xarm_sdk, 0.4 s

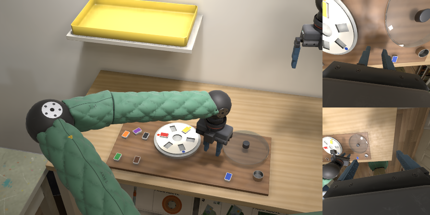R 739 -115 386, 0 0 -100, 0 -100 0, 110. L 668 169 71, 1 1 -100, -48 -88 -1, 33. Camera -256 251 1096, 74 7 -67, 7 -100 -2
right.set_servo_cartesian([739.3, -115.3, 386.2, 179.9, 0.1, 0.0])
right.set_gripper_position(850)
left.set_servo_cartesian([668.2, 168.9, 70.9, -179.5, -0.3, -28.4])
left.set_gripper_position(258)

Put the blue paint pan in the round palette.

right.set_servo_cartesian([739.0, -115.7, 386.1, 179.9, 0.1, 0.0])
left.set_servo_cartesian([597.9, 116.6, 61.5, -179.8, 0.1, -20.8])
